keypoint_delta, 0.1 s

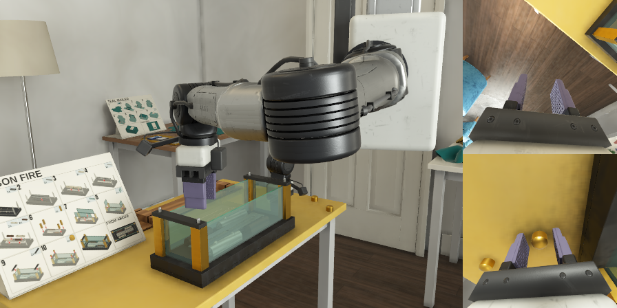R 159 551 1448, 0 100 0, -61 0 -79, 44. L -63 260 764, 0 100 0, 28 0 96, 44. Base. Camera 1369, -1 23 97, 100 3 0

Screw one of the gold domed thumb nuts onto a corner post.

R501502500476500470523500531 L500500500 B500500500
